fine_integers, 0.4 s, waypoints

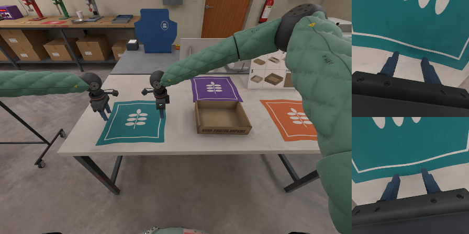R 712 81 46, 0 0 -100, 100 6 0, 50. L 693 390 46, 0 0 -100, -100 -6 1, 51. Base. Head 0 45. Camera 146 4 587, 70 0 -71, 0 -100 0
71195,8094,4616,-21550,-22830,55,4977,69329,38969,4594,22864,-21478,-38,5107,0,0,0,-11,7838

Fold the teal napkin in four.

71072,7982,1472,-21563,-22836,17,4977,69334,38860,1390,22808,-21590,79,5107,-8,16,3,-16,7818
